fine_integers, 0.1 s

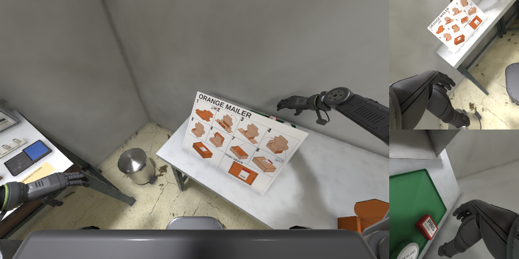R 600 -463 998, 40 -24 -88, 51 86 0, 66, tips 12 0 105, 18 78 106, 3 78 106, -10 79 102, -23 77 91. L 227 396 988, 0 0 -100, -74 67 0, 66, tips 12 0 105, 18 -79 105, 3 -78 105, -11 -79 102, -23 -80 90. Base. Head 0 52. Camera 127 -1 1449, 62 0 -78, 0 -100 0
60016,-46337,99769,7013,25702,-1772,6608,1229,-36,10468,1752,7823,10553,312,7840,10554,-1009,7874,10221,-2291,7733,9082,22661,39575,98783,-12719,28724,3,6589,1216,-18,10468,1763,-7887,10528,315,-7847,10487,-1074,-7881,10223,-2313,-7984,8988,0,0,0,-9,8998

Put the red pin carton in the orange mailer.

64664,-45792,95982,7212,25369,-2044,6606,1234,-34,10471,1746,7758,10549,318,7775,10556,-1002,7809,10218,-2332,7973,9001,22660,39582,98786,-12722,28732,-3,6589,1223,-26,10471,1762,-7907,10545,311,-7852,10482,-1071,-7898,10222,-2300,-7993,9012,1,-2,-1,-2,8994
